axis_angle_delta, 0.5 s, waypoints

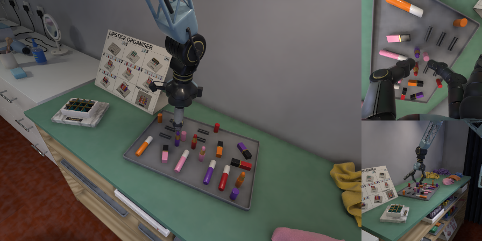R 710 -206 127, 7 3 -100, 93 37 7, 26, tips 0 -27 176, 30 123 159, 0 23 178, -30 123 158. Camera 224 -422 581, 70 30 -65, 45 -89 8

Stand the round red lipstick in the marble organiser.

position: 1.1 -6.6 -1.7; rotation: -0.22 0.45 -0.87 1.0; gripper: 2.7; thumb: 0.0 0.0 0.0; index: 0.0 0.3 -0.3; middle: 0.0 0.1 0.1; ring: 0.0 0.3 -0.2
